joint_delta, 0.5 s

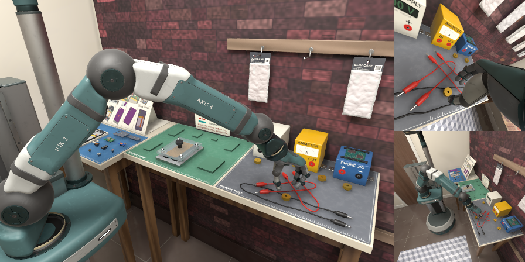R joints -49 37 87 19 0, 482 514 57, 0 0 -100, 65 76 1, 40, tips 15 19 124, 24 74 126, 7 74 125. Torso joints 475. Base. Camera 643 -136 533, -54 73 -42, 81 58 -4

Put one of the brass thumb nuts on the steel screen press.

R500514498492501499t500500500i500500499m500500500 B500500500
